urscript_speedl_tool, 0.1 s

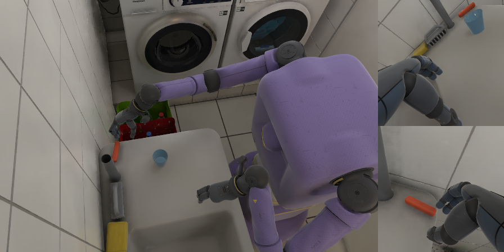R -185 965 501, 0 93 -37, -100 1 3, 39, tips 17 13 106, 26 67 106, 7 67 106. L 144 947 269, 0 100 1, 98 -1 22, 83, tips 17 11 104, 26 -92 107, 7 -92 107. Camera 1020, 5 87 49, 100 -6 0

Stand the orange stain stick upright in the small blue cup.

speedl(in_tool([0.039, 0.087, 0.053, 0.00, 0.00, 0.00]), a=5) # right
rq_move(135) # right
set_thumb([0.000, 0.000, 0.000]) # right
set_index([0.000, 0.000, 0.000]) # right
set_middle([0.000, 0.000, 0.000]) # right
speedl(in_tool([0.000, 0.000, 0.000, 0.00, 0.00, 0.00]), a=5) # left
rq_move(0) # left
set_thumb([0.000, 0.000, 0.000]) # left
set_index([0.000, 0.000, 0.000]) # left
set_middle([0.000, 0.000, 0.000]) # left
